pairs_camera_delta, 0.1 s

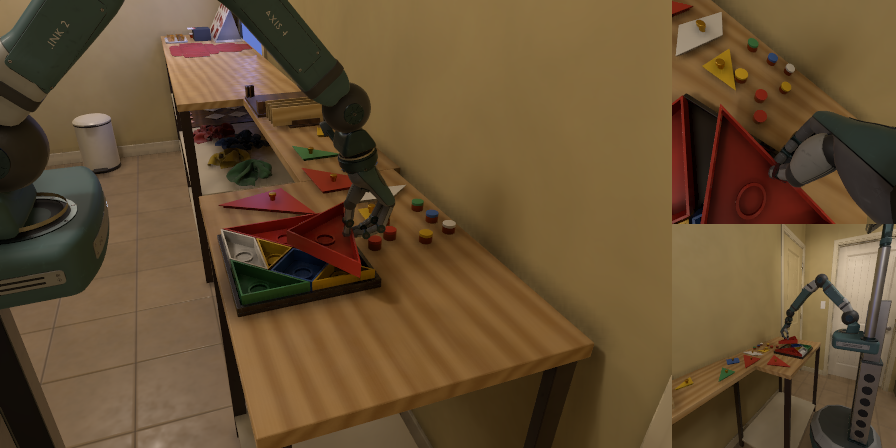R 35 13 909, -39 83 40, 90 25 35, 0, tips 14 33 125, 18 46 119, 4 46 117. Base. Camera 532, -1 -88 -48

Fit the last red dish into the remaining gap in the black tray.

position x=+2 y=-23 z=+45 rotation rx=+1.0 ry=-4.1 rz=-5.1 thumb thumb_x=+2 thumb_y=+15 thumb_z=-4 index index_x=+1 index_y=-7 index_z=-4 middle middle_x=+1 middle_y=-3 middle_z=-2 | base forward=+0 left=+0 turn_left=+0.0
